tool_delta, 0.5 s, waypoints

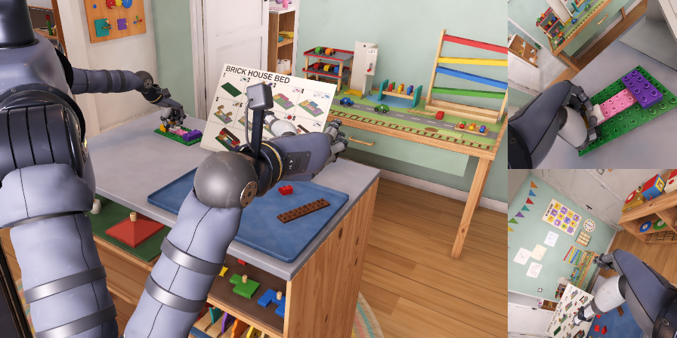R 76 247 623, 0 -3 100, 98 19 1, 96, tips 15 -12 123, 21 106 124, 4 106 125, -13 107 122, -28 104 102. L -286 623 1478, 2 100 -3, -66 -1 -75, 2, tips 18 -34 106, 18 -59 107, 6 -43 73, -10 -40 65, -21 -40 59. Base. Camera 1421, 1 47 88, 100 -2 0

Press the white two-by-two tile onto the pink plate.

R500500500 L500500515500500500502t499501501i499497502m500499501r500500502l500501501 B500500500
